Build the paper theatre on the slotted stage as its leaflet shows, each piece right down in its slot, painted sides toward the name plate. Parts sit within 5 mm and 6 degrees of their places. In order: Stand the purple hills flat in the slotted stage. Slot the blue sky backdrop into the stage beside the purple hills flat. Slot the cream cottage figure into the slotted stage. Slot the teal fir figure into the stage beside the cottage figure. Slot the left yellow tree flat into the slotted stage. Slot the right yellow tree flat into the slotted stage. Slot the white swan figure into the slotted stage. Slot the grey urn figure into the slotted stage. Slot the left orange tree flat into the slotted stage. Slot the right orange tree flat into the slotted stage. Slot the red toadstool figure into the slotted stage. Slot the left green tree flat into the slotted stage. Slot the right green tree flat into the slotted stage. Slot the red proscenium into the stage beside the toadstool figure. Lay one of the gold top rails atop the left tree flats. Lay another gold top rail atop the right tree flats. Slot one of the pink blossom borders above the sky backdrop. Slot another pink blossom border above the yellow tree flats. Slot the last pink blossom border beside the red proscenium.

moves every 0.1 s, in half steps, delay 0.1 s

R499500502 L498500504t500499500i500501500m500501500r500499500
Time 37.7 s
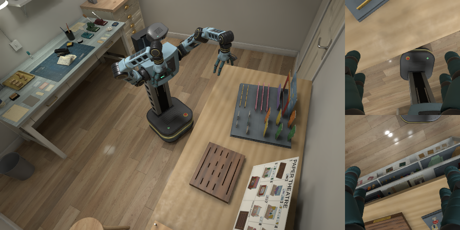C553 R453719487500600500577500564112t519434631i519566631m481566631r481434631e387701497 L553732514500600500423500436112t519566631i519434631m481434631r481566631e523708578

Lt500491501i500503500m500503500r500497500
Lt500479504i500515504m500515504r500485504
Lt500469504i500518505m500518505r500482505
Lt500470501i500518504m500518504r500482504
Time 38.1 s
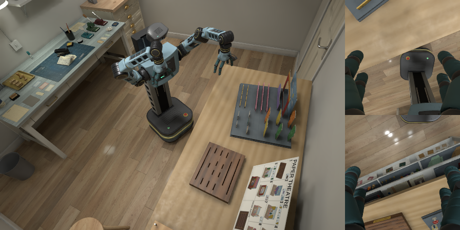C553 R453719487500600500577500564112t519434631i519566631m481566631r481434631e387701497 L553732514500600500423500436095t519552634i519441633m481441633r481559633e523708578

Lt500477498i500519502m500519502r500481502
Lt500485496i500519501m500519501r500485501
Li500519500m500519500r500487500
Li500518499m500518499r500490499
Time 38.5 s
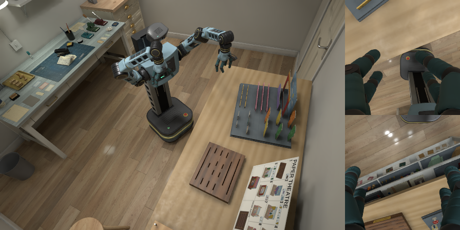C553 R453719487500600500577500564112t519434631i519566631m481566631r481434631e387701497 L553732514500600500423500436044t519523632i519463636m481463636r481539636e523708578

Li500518498m500518498r500492499
Li500518497m500518497r500493499
Li500515496m500515496r500494498
Li500511496m500511496r500495498
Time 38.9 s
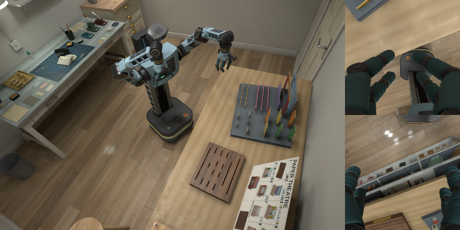C553 R453719487500600500577500564112t519434631i519566631m481566631r481434631e387701497 L553732514500600500423500436021t519521631i519484634m481484634r481529635e523708578

Lr500496498
Lr500495498
Lr500496498
Lr500497498
L498498504
hold
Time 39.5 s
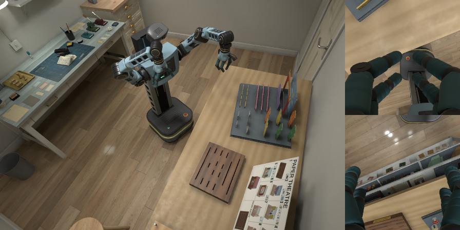C553 R453719487500600500577500564112t519434631i519566631m481566631r481434631e387701497 L553732514500600500423500436013t519521631i519492631m481492631r481521631e523708578

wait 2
B501500499
B505499494
R499498502 B513498485
L498502499 B522496475
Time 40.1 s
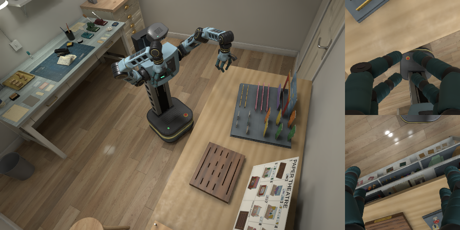C553 R453718486500600500578500563112t519434631i519566631m481566631r481434631e387701496 L552732512500600500422500437013t519521631i519492631m481492631r481521631e523708577

B530494465
B537493456
B544491449
B549490443
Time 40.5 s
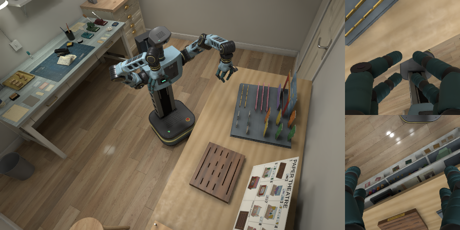C553 R448719471500600500585500553112t519434631i519566631m481566631r481434631e384701490 L550733486500600500415500447013t519521631i519492631m481492631r481521631e528708557

B553488438
B555488435
B556488434
B556488434
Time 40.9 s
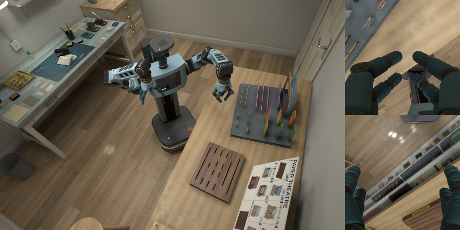C553 R436719448500600500593500537112t519434631i519566631m481566631r481434631e377701479 L539733444500600500407500463013t519521631i519492631m481492631r481521631e530708519

B555488436
B551488439
B547490445
B541492452
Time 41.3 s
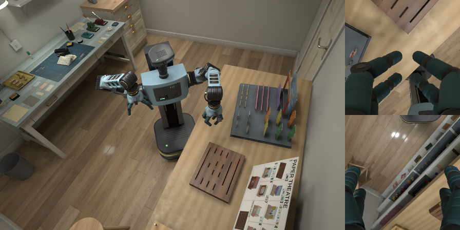C553 R419719428500600500598500518112t519434631i519566631m481566631r481434631e367701470 L520733404500600500402500482013t519521631i519492631m481492631r481521631e525708479

B535493459
B527494468
B519497478
B510499488
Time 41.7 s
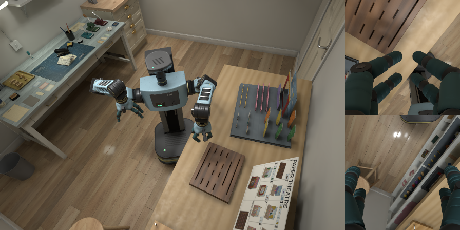C553 R408719418500600500600500507112t519434631i519566631m481566631r481434631e360701465 L505732383500600500400500493013t519521631i519492631m481492631r481521631e518707454

hold
hold
hold
hold
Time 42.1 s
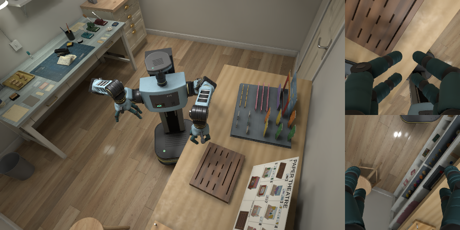C553 R407718418500600500600500506112t519434631i519566631m481566631r481434631e359701465 L503732382500600500400500494013t519521631i519492631m481492631r481521631e517707450

hold
hold
hold
hold
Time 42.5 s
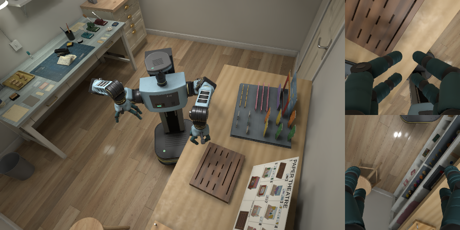C553 R407719417500600500600500506112t519434631i519566631m481566631r481434631e359701464 L503732381500600500400500494013t519521631i519492631m481492631r481521631e517708450

R501498503
R500492500e502494496 L501494503e497496497
R499484502e501484498 L501484503e497488497
R501474503e501474498 L501474503e499476497
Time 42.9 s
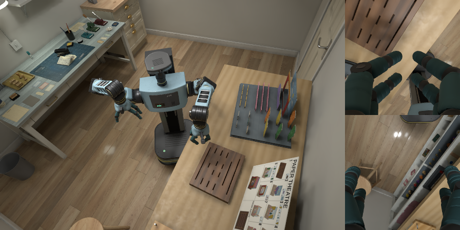C553 R407718417500600500600500506112t519434631i519566631m481566631r481434631e359701464 L503732381500600500400500494013t519521631i519492631m481492631r481521631e517707450

R500464504e501464498 L498464504e499466497
R501456503e501456498 L499456502e499458497
R501446503e503448497 L501446503e496452494
R501438503e505444498 L501438503e492452493
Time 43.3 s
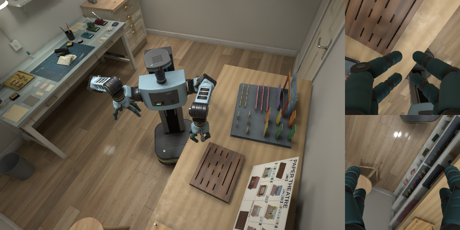C553 R407712417500600500600500506112t519434631i519566631m481566631r481434631e359696464 L503726381500600500400500494013t519521631i519492631m481492631r481521631e517702450

R501432503e508442497 L501432503e489452491
R501434503e507442499 L500434504e490452492
R499440502e505444498 L501440503e494450493
R499444502e503444499 L501444503e495450496
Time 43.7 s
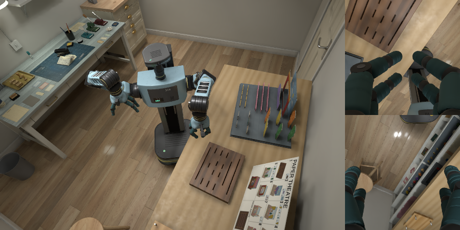C553 R407701417500600500600500506112t519434631i519566631m481566631r481434631e360686464 L503715381500600500400500494013t519521631i519492631m481492631r481521631e516694449

R499448502e501446498 L501448503e499448497
R501446503e501446498 L498448504e499448497
R501448503e499448497 L500448504e501448498
R501444503e502446496 L500444504e497450497
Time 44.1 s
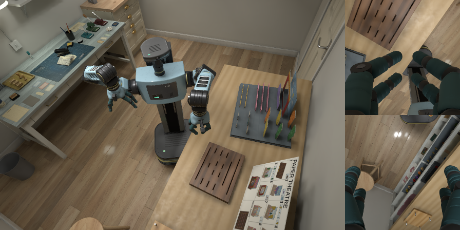C553 R407693417500600500600500506112t519434631i519566631m481566631r481434631e360677464 L503707381500600500400500494013t519521631i519492631m481492631r481521631e515685449

R501446503e501446498 L501446503e497450497
R501446503e501446498 L501446503e499448497
R499444502e501446498 L501446503e497448497
R498444504e501446498 L500444504e497448497
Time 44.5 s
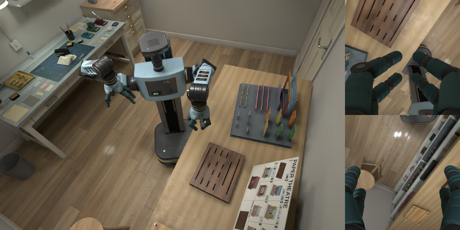C553 R407684417500600500600500506112t519434631i519566631m481566631r481434631e360668464 L503698381500600500400500494013t519521631i519492631m481492631r481521631e515676449

R500444504e501446498 L500446504e497450497
R500446504e501448498 L500446504e499450497
R501448503e502448496 L501448503e500450496
R501448503e502448496 L501448503e499450497
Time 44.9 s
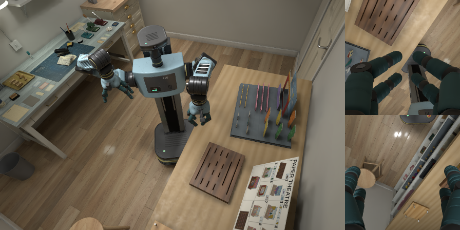C553 R407675417500600500600500506112t519434631i519566631m481566631r481434631e360660464 L503689381500600500400500494013t519521631i519492631m481492631r481521631e515667449

R501448503e501448498 L501448503e499450497
R501446503e503446499 L500446504e497450497
R499446502e501446498 L500446504e497450497
R501446503e501448498 L500448504e499450497
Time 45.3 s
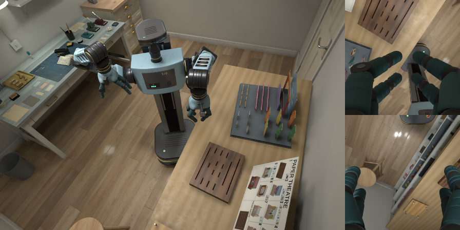C553 R407666417500600500600500506112t519434631i519566631m481566631r481434631e360651464 L503680381500600500400500494013t519521631i519492631m481492631r481521631e516659449

R501446503e502448496 L501448503e498450495
R501446503e502446496 L501446503e498450495
R501444503e501446498 L501444503e498448495
R498444504e501444498 L500444504e497448497
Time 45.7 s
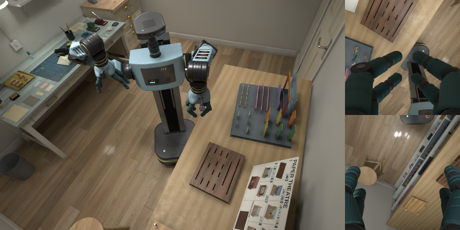C553 R407658417500600500600500506112t519434631i519566631m481566631r481434631e360642464 L503672381500600500400500494013t519521631i519492631m481492631r481521631e516650449

R498444504e501446498 L500446504e497448497
R500446504e501446498 L500446504e497450497
R501448503e502446496 L500448504e499450497
R501448503e502448496 L500448504e499450497
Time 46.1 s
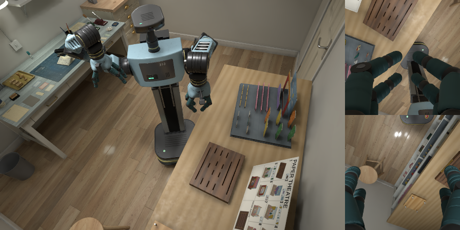C553 R406649417500600500600500506112t519434631i519566631m481566631r481434631e360633464 L503663381500600500400500494013t519521631i519492631m481492631r481521631e515641449

R501448503e502448496 L500448504e497450497
R501448503e502448496 L500448504e497450497
R501450503e499448497 L500452504e501450498
R500458504e494450498 L500458504e506448500
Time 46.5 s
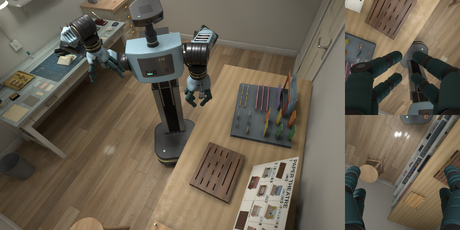C553 R407640417500600500600500506112t519434631i519566631m481566631r481434631e360625464 L503654381500600500400500494013t519521631i519492631m481492631r481521631e516632450

R500468504e494460498 L501468503e506456500
R501478503e497474497 L501478503e503472499
Le499488497
hold
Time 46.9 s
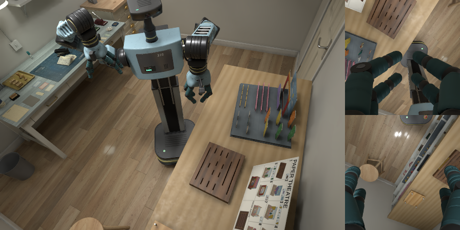C553 R407636417500600500600500506112t519434631i519566631m481566631r481434631e359618464 L503649381500600500400500494013t519521631i519492631m481492631r481521631e517625450

hold
hold
hold
L508508512500498500500
R500498504 L518520520498494499500e548494520
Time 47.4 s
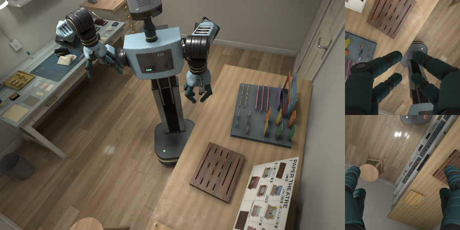C553 R407635417500600500600500506112t519434631i519566631m481566631r481434631e359618464 L503649381500600500400500494013t519521631i519492631m481492631r481521631e517624450

L533538531497488501500e582494533
L546552540496482500500e606502541
L561568553495476502500e626518551
L570580563493470501500e636534559
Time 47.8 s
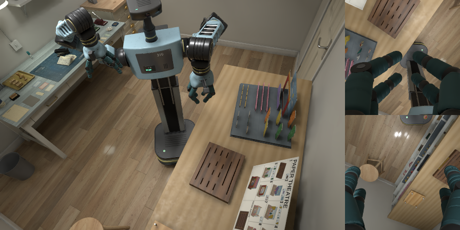C553 R406635417500600500600500506112t519434631i519566631m481566631r481434631e359617464 L507655384500600499401500488013t519521631i519492631m481492631r481521631e528623455

L575590569490464503500e637554562
L577594572490458503500e632572564
L577594572490456503500e621584564
L575592569490454503500e606590564
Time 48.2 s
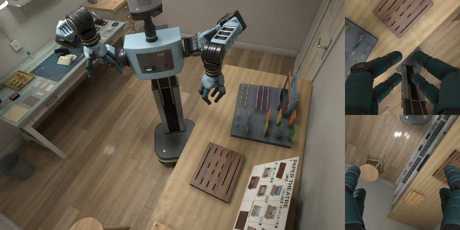C553 R407635417500600500600500506112t519434631i519566631m481566631r481434631e359618464 L520669394500600494405498469013t519521631i519492631m481492631r481521631e551630466

L574588569491452501500e590596565
L571584565491452501500e576600568
L569580565491452501500
L568576562491452501500
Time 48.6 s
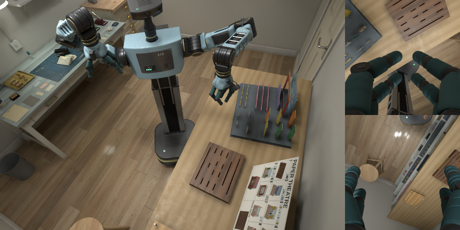C553 R407635417500600500600500506112t519434631i519566631m481566631r481434631e359617464 L532684405501599488416494446013t519521631i519492631m481492631r481521631e567646477

L566572561491452501500
L566570561491452501500
L565570559491452501500
L565568559491452501500
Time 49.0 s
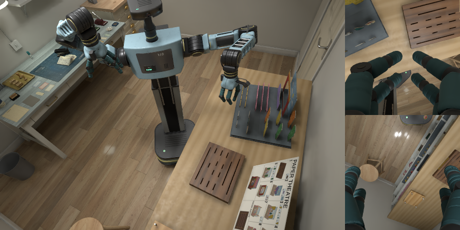C553 R407635417500600500600500506112t519434631i519566631m481566631r481434631e359618464 L544696414504598482434489425013t519521631i519492631m481492631r481521631e575663490

L565566559491452501500e500594575
L565564559491452501500
L567562559491450501500
L567560559492450499500e477562583
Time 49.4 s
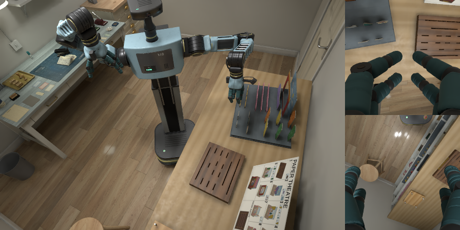C553 R407635417500600500600500506112t519434631i519566631m481566631r481434631e359618464 L555707423508597478457483411013t519521631i519492631m481492631r481521631e576680503

L567558559492452499500
L567556559492452499500
L568554560491452501500
L568554560491452501500
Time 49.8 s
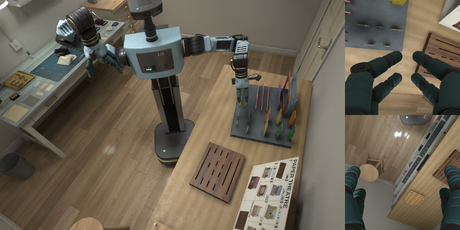C553 R407635417500600500600500506112t519434631i519566631m481566631r481434631e359617464 L566717432514596475483478404013t519521631i519492631m481492631r481521631e571690517

L570554561491452501500e454544566
L570554561491452501500
L572554562491452501500
L572552562491452501500
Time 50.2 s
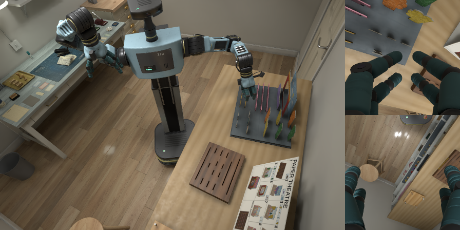C553 R407635417500600500600500506112t519434631i519566631m481566631r481434631e359617464 L578726442520595474510472405013t519521631i519492631m481492631r481521631e564698528

L574552562491452501500e465492555
L576552563491452501500e472472553
L580552565492452499500e482452551
L583552566490452498500e486444544
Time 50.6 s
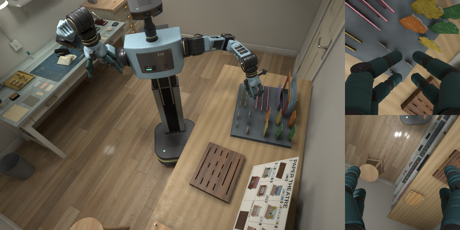C553 R407635417500600500600500506112t519434631i519566631m481566631r481434631e359617464 L590735451525594475535467412013t519521631i519492631m481492631r481521631e557699538

L584552569489452500500e492438536
L588552570489452500500e496444526
L591552574489452500500e497458518
L595554573489452500500e503466508
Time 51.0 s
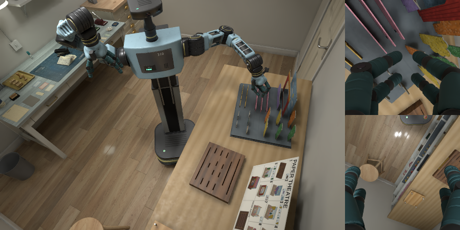C553 R407635417500600500600500506112t519434631i519566631m481566631r481434631e359617464 L604744462531592478558463427013t519521631i519492631m481492631r481521631e556690544

L601556576489452500500e510476497
L605558577491454501500e513492488
L607556576491456501500e517510479
L605554571492460499500e519518473
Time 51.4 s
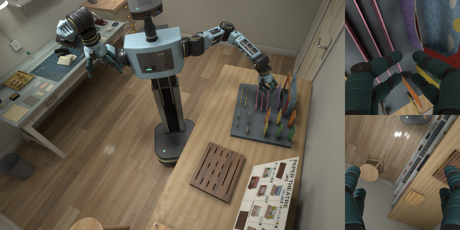C553 R407635417500600500600500506112t519434631i519566631m481566631r481434631e359618464 L620753474536591481575460448013t519521631i519492631m481492631r481521631e557685544

L597546559494466500500e522520468
L585538545496474498500e523520464
L567528532496482498500
L549518518499488497500
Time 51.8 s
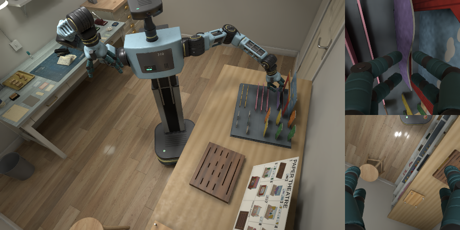C553 R407635417500600500600500506112t519434631i519566631m481566631r481434631e359617464 L637761484538591485584459466013t519521631i519492631m481492631r481521631e560689540

L529510508
L514504503
hold
hold
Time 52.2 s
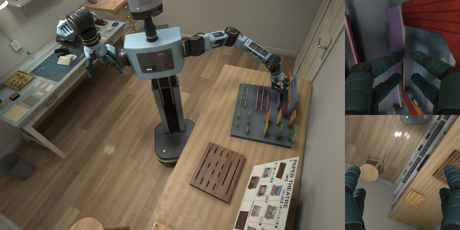C553 R407635417500600500600500506112t519434631i519566631m481566631r481434631e359618464 L643764486540591486586458470013t519521631i519492631m481492631r481521631e562690536

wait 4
L496496498
hold
hold
hold
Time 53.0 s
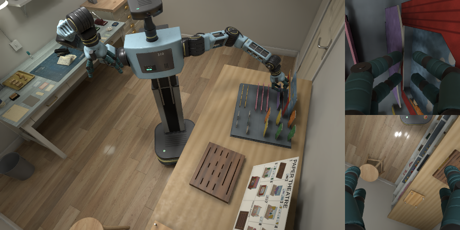C553 R407635417500600500600500506112t519434631i519566631m481566631r481434631e359618464 L644764486540591487586458470013t519521631i519492631m481492631r481521631e562690536

L496508505497498501500
L497520507
L497528507
L498530504
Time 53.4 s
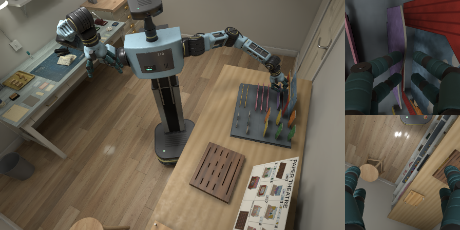C553 R407635417500600500600500506112t519434631i519566631m481566631r481434631e359618464 L643766486540591486586458471013t519521631i519492631m481492631r481521631e562690536

L497530501
L497530501
L497530501
L497528501
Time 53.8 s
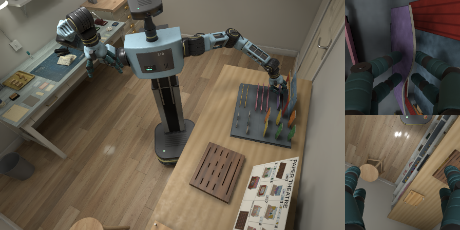C553 R407635417500600500600500506112t519434631i519566631m481566631r481434631e359618464 L643771486540591486586458472013t519521631i519492631m481492631r481521631e563692534

L497520501
L497510501
hold
hold
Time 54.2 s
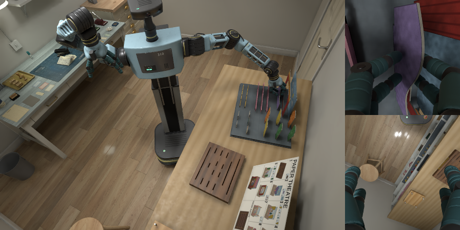C553 R407635417500600500600500506112t519434631i519566631m481566631r481434631e359618464 L643775486540591486586458472013t519521631i519492631m481492631r481521631e563693533

hold
Lt500494500i500508496m500508496r500495500
hold
Li500508496m500508496r500495500
Li500505497m500505497
Li500505497m500505497
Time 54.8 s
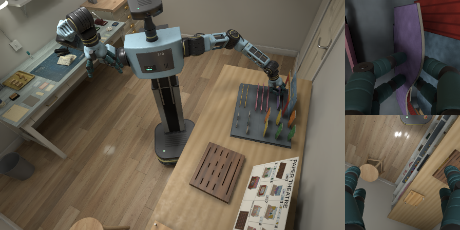C553 R407635417500600500600500506112t519434631i519566631m481566631r481434631e359618464 L643775486540591486586458472002t519516631i519498628m481498628r481517631e563693533

Lt500498499i500506496m500506496r500498500
Lt500497499i500507496m500507496r500496500
Lt500496498i500508495m500508495r500495499
Lt500495498r500494499
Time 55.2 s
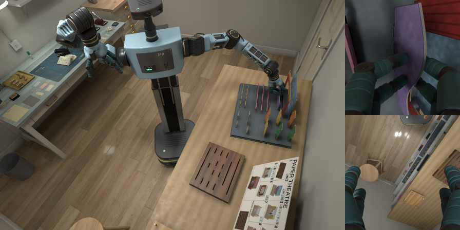C553 R407635417500600500600500506112t519434631i519566631m481566631r481434631e359618464 L643775486540591486586458471000t519516631i519502626m481502626r481516632e563693533

Lt500494498r500493498
Lt500493498r500492497
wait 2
L497492501
L497484501
L497474501e497498507
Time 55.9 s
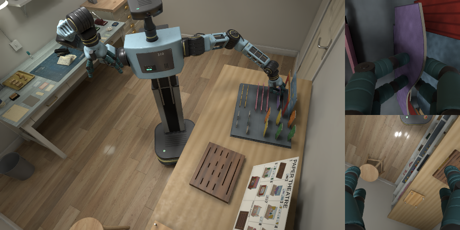C553 R407635417500600500600500506112t519434631i519566631m481566631r481434631e359618464 L643774486540591486586458471000t519516631i519502625m481502625r481516631e563693533

L499468502
L499464502
L498466504t500500501r500500499
L497474501r500499499
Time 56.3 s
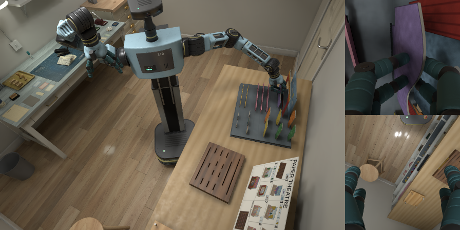C553 R407635417500600500600500506112t519434631i519566631m481566631r481434631e359618464 L643769486540591486586458472000t519515631i519502625m481502625r481516631e563692534

hold
Lt500496499m500505497r500495499
Lt500494497i500504497r500492498
Lt500492496m500504498
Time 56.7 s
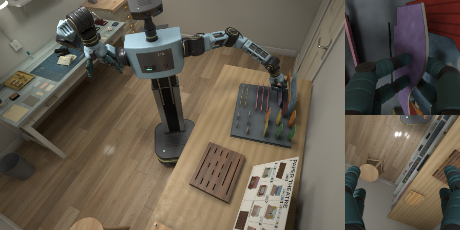C553 R407635417500600500600500506112t519434631i519566631m481566631r481434631e359618464 L643767486540591486586458472000t519517632i519504624m481504624r481518631e562691535

hold
L490492503
L477482504t500499500r500497499
L458468502t500498501r500495499
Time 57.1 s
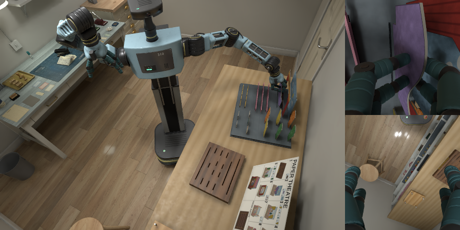C553 R407635417500600500600500506112t519434631i519566631m481566631r481434631e359618464 L643767486540591486586458472000t519516631i519503624m481503625r481517631e562691535

L437454500500502500500r500494498e469484546
L419442493t500495500r500492498e464468552
L403432484t500494499e469440550
L394430470499504502500t500493497r500491497e481412537
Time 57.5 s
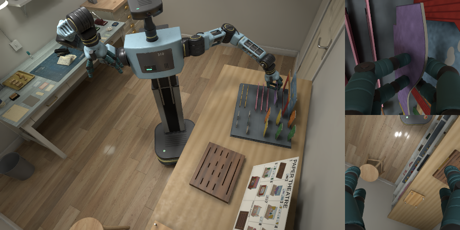C553 R407635417500600500600500506112t519434631i519566631m481566631r481434631e359617464 L633759486540590486586457471000t519516632i519503624m481503625r481517632e558688542

L386436452e487410527
L386444436497506503500
L386454424t500500499r500498499
L393462413497506503500r500497499
